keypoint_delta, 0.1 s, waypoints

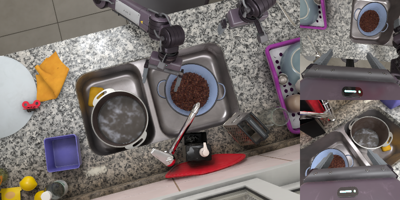R 48 1209 188, -16 76 -63, -96 2 27, 110. L 296 1046 353, 0 100 0, -97 0 -25, 110. Camera 1449, 1 99 10, 100 -1 0

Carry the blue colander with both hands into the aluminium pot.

R506500502500503503500505505 L499500501500501499500501499
